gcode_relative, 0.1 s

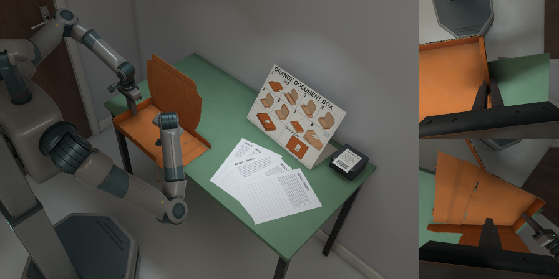R 542 -123 903, 32 48 -81, -31 87 39, 0. L 550 163 815, 0 0 -100, 0 100 0, 9. Base. Camera -207 -1146 2223, 48 48 -74, 72 -70 1

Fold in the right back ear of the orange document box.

T1 G91 G1 X8.4 Y-23.4 Z-0.9 A-0.3 B1.7 C-1.2 S0.0
T2 G91 G1 X0.0 Y0.0 Z0.0 A0.0 B0.0 C0.0 S0.0
